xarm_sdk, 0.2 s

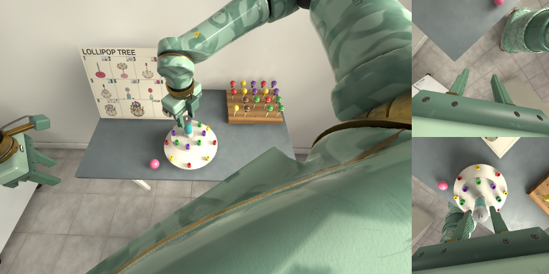R 401 -158 215, 1 0 -100, 33 -94 1, 39. L 432 219 233, 0 0 -100, -100 -2 0, 48. Base. Head -33 60. Camera 102 -37 639, 42 -28 -86, -55 -83 0
right.set_servo_cartesian([401.1, -158.5, 214.6, 179.7, -0.4, 19.1])
right.set_gripper_position(301)
left.set_servo_cartesian([432.2, 219.2, 233.4, 179.9, -0.2, -88.8])
left.set_gripper_position(371)
base.move(0.0, 0.0, 0.0)
head.move(-33.4, 59.6)

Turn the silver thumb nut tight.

right.set_servo_cartesian([401.6, -158.4, 215.1, 179.7, -0.4, 19.2])
right.set_gripper_position(0)
left.set_servo_cartesian([432.3, 219.4, 233.3, 179.9, -0.2, -88.8])
base.move(0.0, -0.1, 0.0)
head.move(-33.2, 59.7)
